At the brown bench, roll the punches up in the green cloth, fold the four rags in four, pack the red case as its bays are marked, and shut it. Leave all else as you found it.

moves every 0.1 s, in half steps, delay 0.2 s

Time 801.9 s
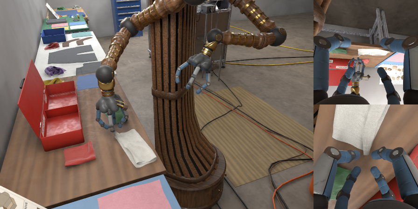C531 R439671492500600500400500492045t500468679i532500679m500532679r468500678e459571590 L537636530452582469587540471099t500560679i560500679m500440679r440500679e668591589

R502522501
R502524501
R501524503
R501520503
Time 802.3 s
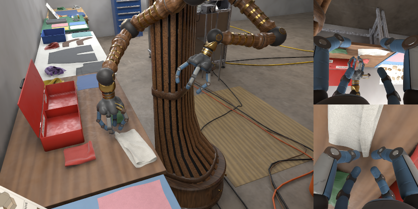C531 R438675492500600500400500500045t500468679i532500678m500532679r468500678e459573589 L537636530452582469587540471099t500560679i560500679m500440679r440500679e668591589

R499514502
R500510500
R502508501
R502508501
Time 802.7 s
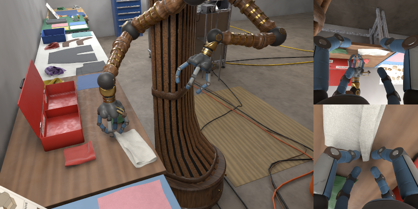C531 R438679492500600500400500500045t500468679i532500678m500532679r468500678e460575588 L537636530452582469587540471099t500560679i560500679m500440679r440500679e668591589

hold
hold
Rt500501500
Ri499500500m500499500r501500500
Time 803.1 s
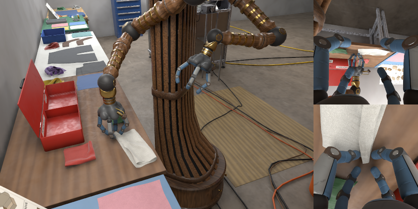C531 R438681492500600500400500500045t500468679i532500678m500532679r468500678e461576588 L537636530452582469587540471099t500560679i560500679m500440679r440500679e668591589

R502498501t500505498i493500498m500493498r507500498e509514499
R503498499t500503500i496500500m500496500r504500500
Rt500503499i496500499m500496499r503500499
R503498499t500500501i501500501m500501501r499500501
R503500499t500504501i497500501m500497501r503500501
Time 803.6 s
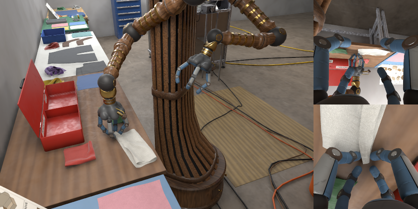C531 R439681492499600500400499500037t500472678i528500678m500528678r472500678e462578588 L537636530452582469587540471099t500560679i560500679m500440679r440500679e668591589

R503500499t500503501r502500501
R503498499t500505500i496500500m500496500r504500500
R503498499t500503498i496500498m500496498r504500498
R501498498t500508496i489500495m500489495r512500495
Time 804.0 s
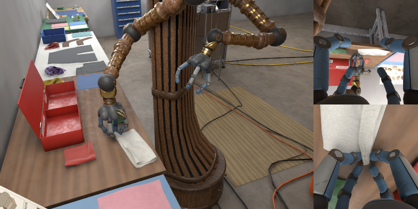C531 R439681491499600500400499500031t500475679i525500679m500526679r474500679e462578587 L537636530452582469587540471099t500560679i560500679m500440679r440500679e668591589

R501498498t500512494i482500491m500482491r518500491
R503498499t500512494i483500491m500483491r517500491
R503500499r510500494e507512498
R503500499t500505498m500493496e513520499
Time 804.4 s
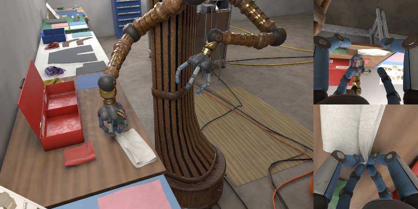C531 R439681490499600500400499500007t500485674i513500673m500512673r488500672e462578587 L537636530452582469587540471099t500560679i560500679m500440679r440500679e668591589

Rr506501497e510514497
R502498501500500500500
R503500499i491499496m500493496
Rt500505497m500492496
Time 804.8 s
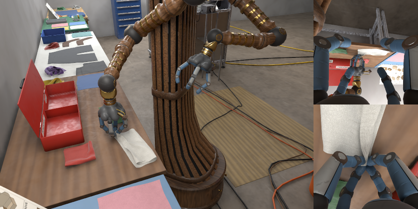C531 R439681490500600500400500500005t500487674i512501673m500511672r490499672e463581587 L537636530452582469587540471099t500560679i560500679m500440679r440500679e668591589

R501500498r507500496
Rt500506497
R502500501
R502500501
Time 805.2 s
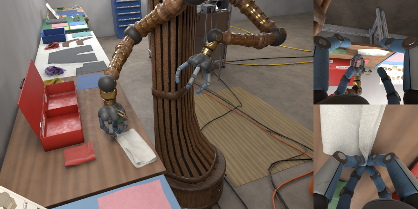C531 R440681489500600500400500500005t500487674i512500673m500511673r490499672e463581586 L537636530452582469587540471099t500560679i560500679m500440679r440500679e668591589

R503500499i490499494m500491495
hold
hold
R503500499
hold
